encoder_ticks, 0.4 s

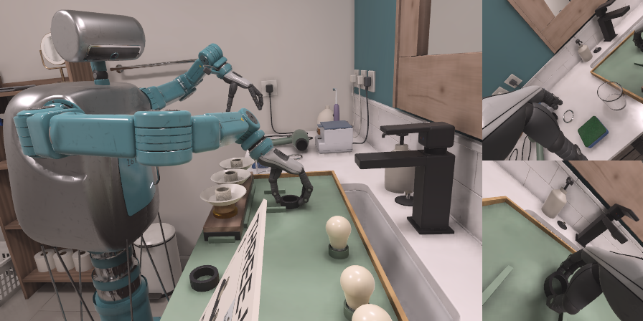R joints 98 23 -97 98 50 -82 92, 574 -80 38, 1 0 -100, 98 -19 1, 42, tips 15 17 124, 24 74 125, 6 75 125. L joints 121 81 -81 129 -96 87 -132, 428 333 227, 0 0 -100, -100 0 0, 96, tips 15 12 123, 21 -106 124, 4 -106 125. Torso joints 257. Base. Camera 567 -836 368, -14 95 -28, 99 11 -9
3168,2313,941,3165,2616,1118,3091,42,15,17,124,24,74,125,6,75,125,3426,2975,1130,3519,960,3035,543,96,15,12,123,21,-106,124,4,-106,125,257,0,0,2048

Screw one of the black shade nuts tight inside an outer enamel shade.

3244,2318,974,3172,2699,1078,3056,27,16,40,119,23,62,123,6,62,122,3425,2975,1129,3519,959,3034,544,96,15,12,123,21,-106,124,4,-106,125,258,0,0,2048
